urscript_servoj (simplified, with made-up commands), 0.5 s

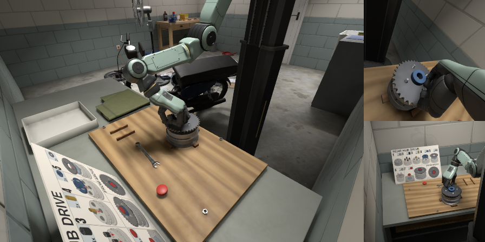R joints -20 28 57 31 -108 -123, 489 250 109, -2 1 -100, -84 54 2, 3, tips 22 40 129, 24 72 131, 8 52 89, -13 49 80. Torso joints 828. Base. Camera 668 815 534, -29 -77 -56, -93 36 -2
servoj([-0.3570, 0.4912, 0.9965, 0.5490, -1.8784, -2.1516])
rq_move(249)
set_thumb([0.022, 0.040, 0.129])
set_index([0.024, 0.072, 0.131])
set_middle([0.008, 0.052, 0.089])
set_ring([-0.013, 0.049, 0.080])
set_torso([0.828])
set_base([0.000, 0.000, 0.0000])

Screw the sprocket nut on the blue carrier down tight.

servoj([-0.3201, 0.4240, 1.1016, 0.6198, -1.8059, -1.9569])
rq_move(255)
set_thumb([0.023, 0.049, 0.124])
set_index([0.026, 0.060, 0.125])
set_middle([0.008, 0.052, 0.088])
set_ring([-0.013, 0.049, 0.078])
set_base([0.000, 0.000, -0.0002])
